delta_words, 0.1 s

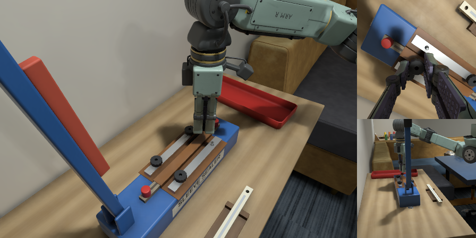R 51 338 403, 0 100 -1, -6 -1 -100, 24. Base. Camera 461, -1 63 77, 100 2 0

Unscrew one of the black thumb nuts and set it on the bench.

R left 37 away 37 cw 10 close 8 B500500500
